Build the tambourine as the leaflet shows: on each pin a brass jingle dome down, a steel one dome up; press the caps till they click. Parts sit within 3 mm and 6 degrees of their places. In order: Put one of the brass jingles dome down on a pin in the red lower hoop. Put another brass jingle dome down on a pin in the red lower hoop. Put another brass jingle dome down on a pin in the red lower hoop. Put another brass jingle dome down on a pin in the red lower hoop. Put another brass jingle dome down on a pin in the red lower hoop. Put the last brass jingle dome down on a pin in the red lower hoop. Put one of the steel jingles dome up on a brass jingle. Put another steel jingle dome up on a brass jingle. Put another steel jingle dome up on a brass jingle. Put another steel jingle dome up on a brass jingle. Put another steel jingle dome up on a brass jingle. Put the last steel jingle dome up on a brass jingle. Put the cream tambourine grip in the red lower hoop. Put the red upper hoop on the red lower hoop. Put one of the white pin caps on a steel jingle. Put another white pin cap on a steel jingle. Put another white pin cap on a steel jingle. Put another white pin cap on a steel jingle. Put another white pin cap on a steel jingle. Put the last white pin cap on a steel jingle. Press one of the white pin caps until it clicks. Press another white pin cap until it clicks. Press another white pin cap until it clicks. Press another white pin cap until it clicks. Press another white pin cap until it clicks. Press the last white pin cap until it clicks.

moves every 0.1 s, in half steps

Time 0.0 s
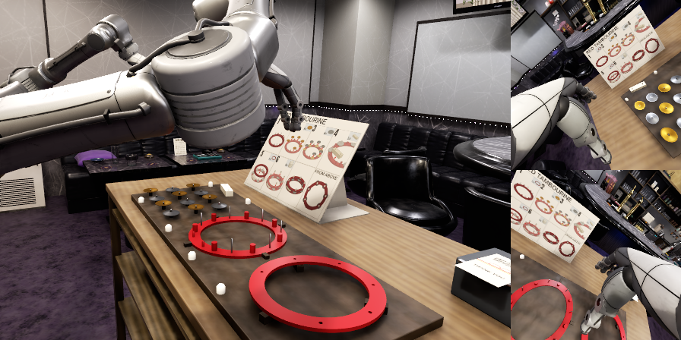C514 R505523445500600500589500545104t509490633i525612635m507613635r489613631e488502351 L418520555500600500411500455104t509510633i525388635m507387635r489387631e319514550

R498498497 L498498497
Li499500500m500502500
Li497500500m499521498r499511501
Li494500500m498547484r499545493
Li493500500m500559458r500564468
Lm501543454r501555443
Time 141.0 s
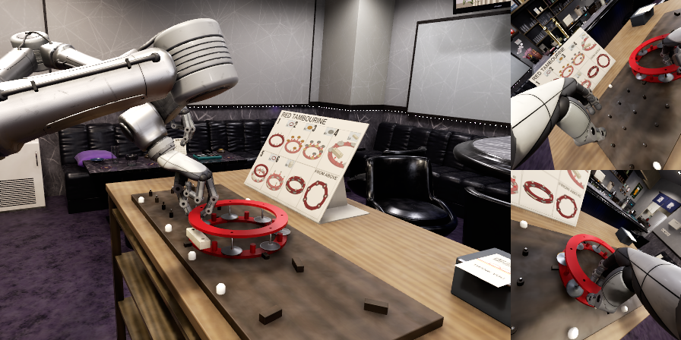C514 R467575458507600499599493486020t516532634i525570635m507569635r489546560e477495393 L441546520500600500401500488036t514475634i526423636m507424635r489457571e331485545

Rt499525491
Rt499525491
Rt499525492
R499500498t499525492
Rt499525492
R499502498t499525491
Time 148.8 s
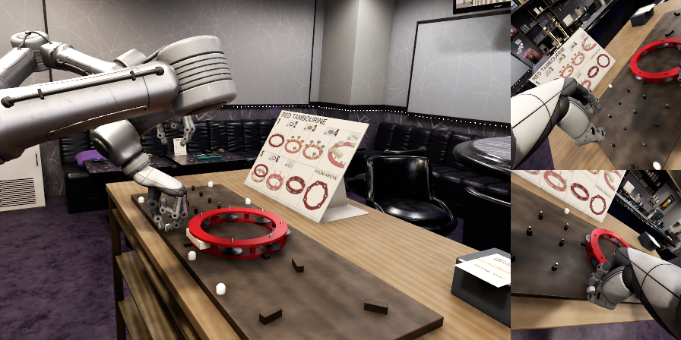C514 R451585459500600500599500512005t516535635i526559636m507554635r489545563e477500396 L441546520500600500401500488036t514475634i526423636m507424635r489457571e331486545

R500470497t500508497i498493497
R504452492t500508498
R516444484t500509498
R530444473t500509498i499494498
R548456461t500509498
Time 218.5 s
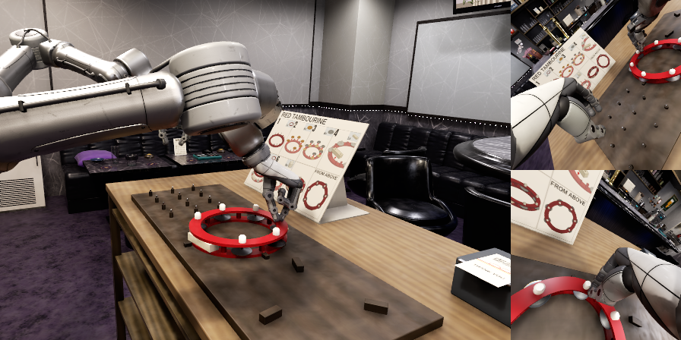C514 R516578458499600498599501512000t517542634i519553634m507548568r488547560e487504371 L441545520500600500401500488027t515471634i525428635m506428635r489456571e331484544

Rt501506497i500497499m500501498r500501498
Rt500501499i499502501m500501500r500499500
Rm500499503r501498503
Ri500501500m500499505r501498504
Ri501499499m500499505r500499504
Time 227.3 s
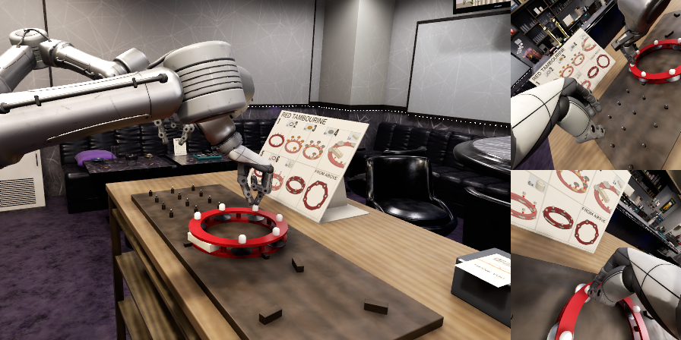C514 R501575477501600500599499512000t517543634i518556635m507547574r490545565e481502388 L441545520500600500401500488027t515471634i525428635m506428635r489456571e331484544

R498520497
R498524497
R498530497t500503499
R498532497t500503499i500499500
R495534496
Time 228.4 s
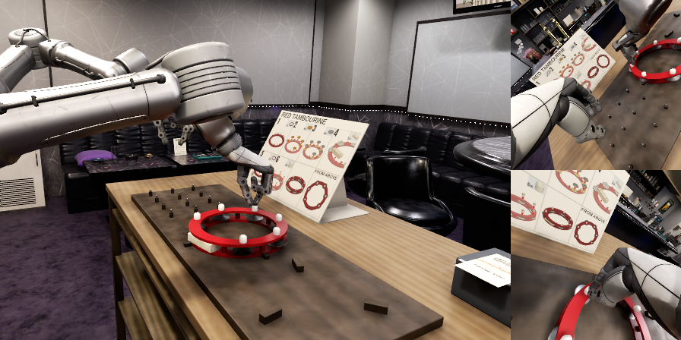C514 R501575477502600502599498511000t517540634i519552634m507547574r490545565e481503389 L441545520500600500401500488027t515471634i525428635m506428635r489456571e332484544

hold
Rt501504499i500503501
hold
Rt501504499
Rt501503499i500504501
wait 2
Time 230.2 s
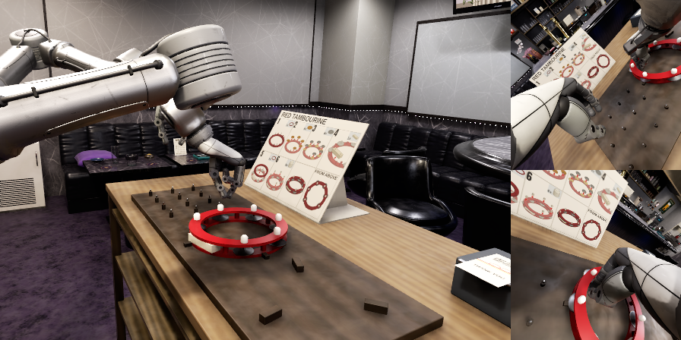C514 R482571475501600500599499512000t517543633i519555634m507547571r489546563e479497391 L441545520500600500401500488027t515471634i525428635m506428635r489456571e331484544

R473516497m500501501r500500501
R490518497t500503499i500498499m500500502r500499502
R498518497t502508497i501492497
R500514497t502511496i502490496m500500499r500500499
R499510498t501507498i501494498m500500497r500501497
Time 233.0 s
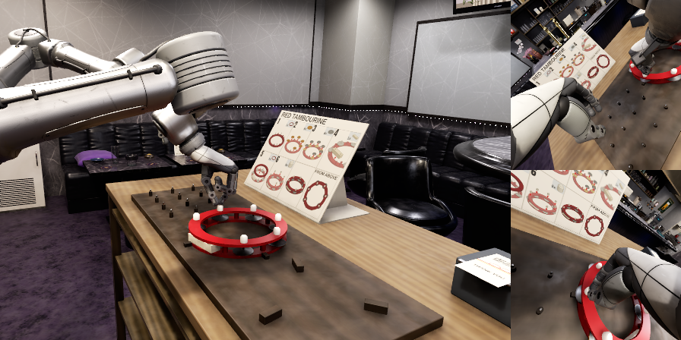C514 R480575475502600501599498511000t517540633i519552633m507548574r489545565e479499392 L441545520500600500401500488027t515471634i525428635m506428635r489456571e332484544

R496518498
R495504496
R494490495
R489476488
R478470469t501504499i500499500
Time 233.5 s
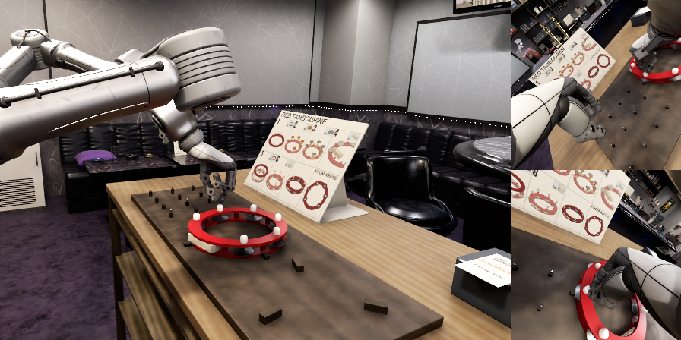C514 R478572474500600500599500512000t517541633i519557635m507548574r489545565e478498392 L442545520500600500401500488027t515471634i525428635m506428635r489456571e331484544

R465478449t501509498i501492497m500500499
R456490436t502511496i502489495m500500497r500501498
R454498432t501507498i501494497r500501497
R460506445t500499500i500501500m500500497
R471510459m500500499
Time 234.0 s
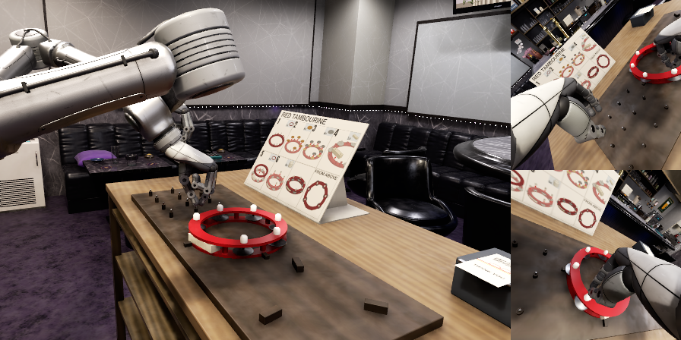C514 R468571459501600501599499512000t517543633i519556634m507548570r489546562e480493384 L441545520500600500401500488027t515471634i525428635m506428635r489456571e331484544

R484516477i500501500m500500501r500499501
R495518489t500502499i500498499m500500503r500499502
R499518496t501507497i501492497m500500502
R500514497t502510496i501489496m500500499r500501499
R499510498t501506498i501494498m500500497r500501497
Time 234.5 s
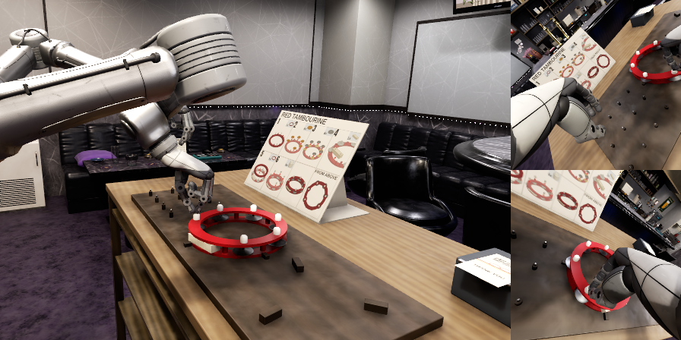C514 R467574458501600500599499512000t518544632i519555634m507548571r489546563e481495383 L441545520500600500401500488027t515471634i525428635m506428635r489456571e331484544

R498514497t500499501i500502501
R498518497m500500499r499500500
R498524497t500499500m500500502r500499502
R498528497r500499503
R498532497m500500503
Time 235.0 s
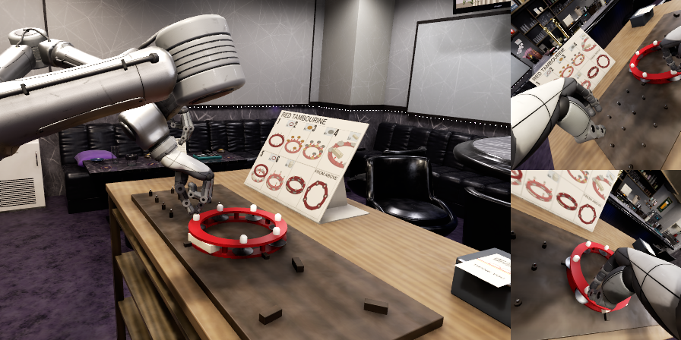C514 R467575458502600501599498511000t517540633i519554633m507548572r489545564e481495384 L441545520500600500401500488027t515471634i525428635m506428635r489456571e332484544

R496532498r500500502
Rr500500501
Ri499504502
hold
R495532496
R495532496
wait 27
Ri500505502
hold
hold
hold
hold
hold
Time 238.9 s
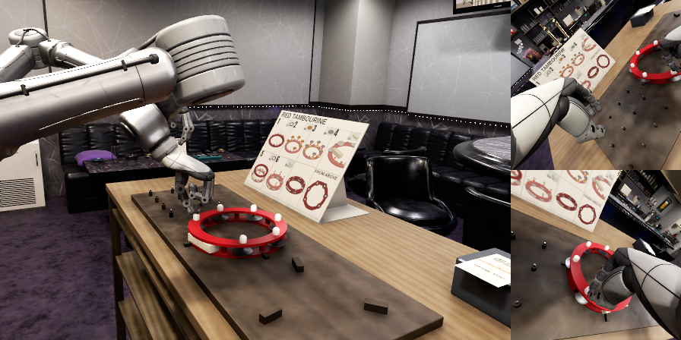C514 R467575458502600501599498511000t517540633i519553633m507548573r489545565e481495384 L441545520500600500401500488027t515471634i525428635m506428635r489456571e332484544

hold
hold
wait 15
R495510496
R495488496t500498500i499509503m500500502r500499501
R496462495t498488501i498518503m500499504r500499504
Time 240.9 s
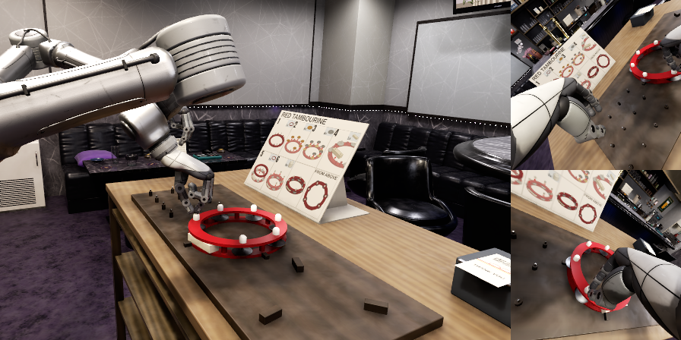C514 R467574458501600500599499512000t517540633i519556634m507548573r489545565e481495383 L442546520500600500401500488027t515471634i525428635m506428635r489456571e332484544

R500436493t497480501i498524502m500500506r500499506
R510430473t497482501i498520500m500500505
R525440452t498490500
R543452432
R552464421
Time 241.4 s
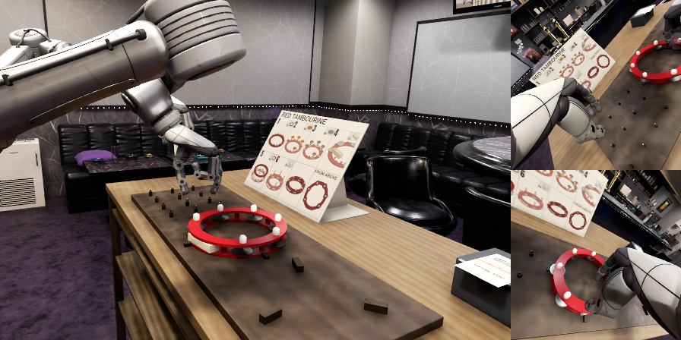C514 R470560452501600500599499512028t514520634i517581636m507547580r489544571e481486370 L441545520500600500401500488027t515471634i525428635m506428635r489456571e331484544

R555470411
R553474410t500501500i500499500
R555478409
R556482410
R556484410
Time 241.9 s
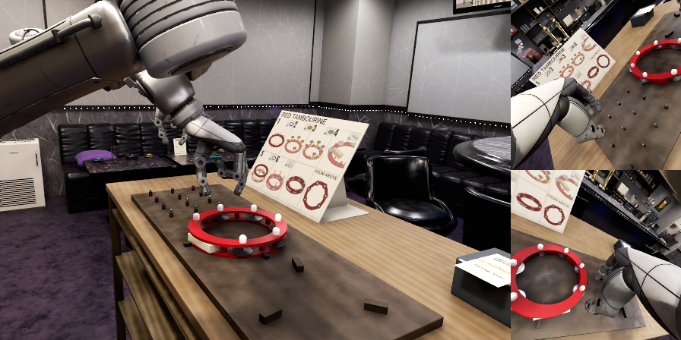C514 R486553427500600500599500512027t514521634i517581636m507547580r489544571e481485340 L441545520500600500401500488027t515471634i525428635m506428635r489456571e331484544

R558486409
R557486407
R555486409e467508403
R551488417e466508416
R545490426e469510429
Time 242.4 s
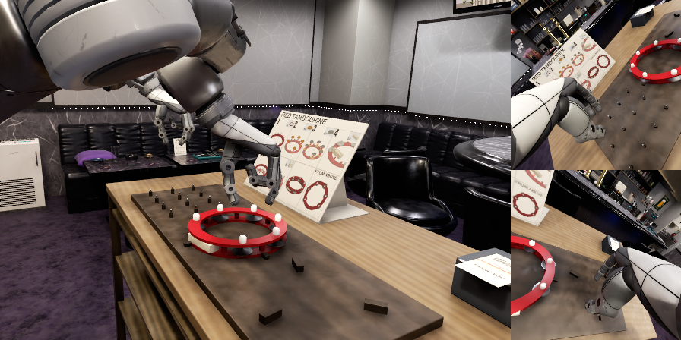C514 R501549404500600500599500512027t514521634i517581636m507547580r489544571e473488314 L442545520500600500401500488027t515471634i525428635m506428635r489456571e331484544

R535494443e477510450
R524496461
R510498480
hold
hold
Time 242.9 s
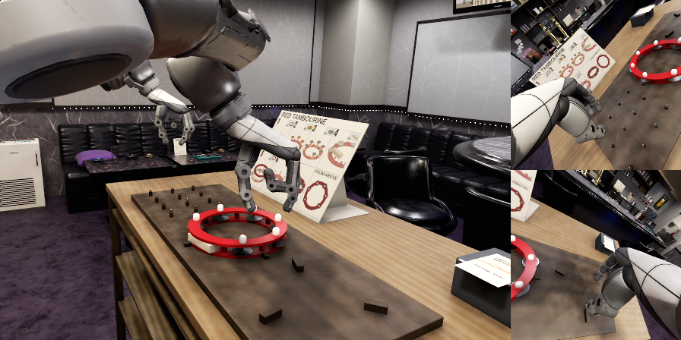C514 R507549395500600500599500512027t514521634i517581636m507547580r489544571e469489305 L442545520500600500401500488027t515471634i525428635m506428635r489456571e331484544

hold
hold
hold
R498500501
hold
hold
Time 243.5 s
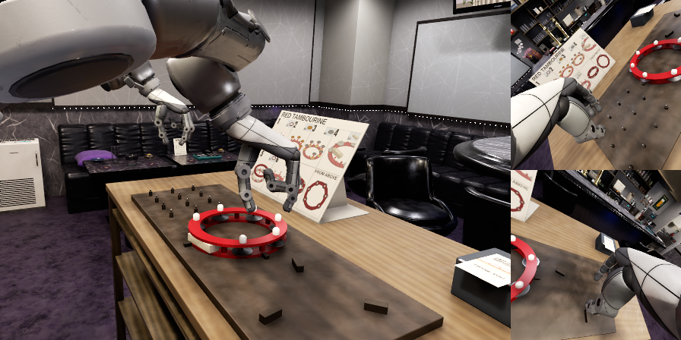C514 R507549395500600500599500512027t514521634i517581636m507547580r489544571e469489306 L442545520500600500401500488027t515471634i525428635m506428635r489456571e331484544

R497498500
hold
hold
hold
hold
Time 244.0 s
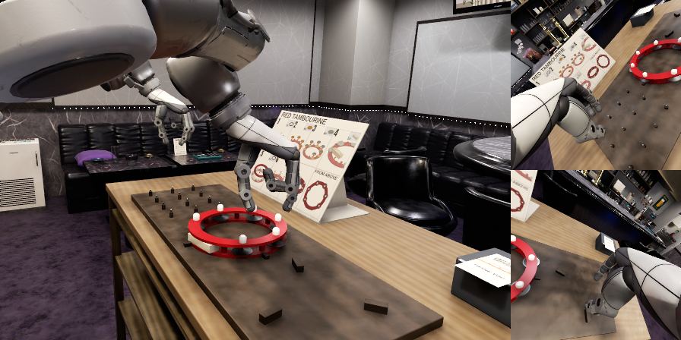C514 R507549396500600500599500512027t514521634i517581636m507547580r489544571e469489306 L442545520500600500401500488027t515471634i525428635m506428635r489456571e331484544

hold
hold
hold
hold
hold
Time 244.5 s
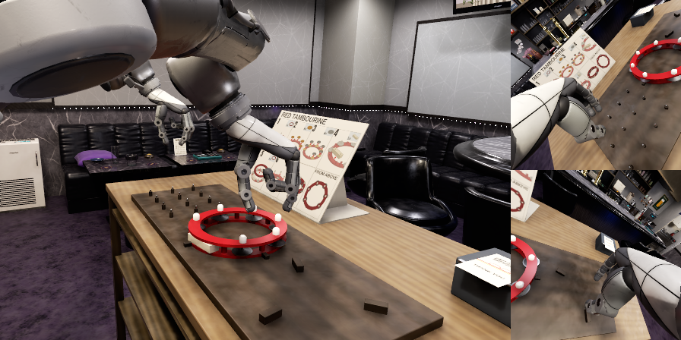C514 R507549396500600500599500512027t514521634i517581636m507547580r489544571e469489306 L442545520500600500401500488027t515471634i525428635m506428635r489456571e331484544

done
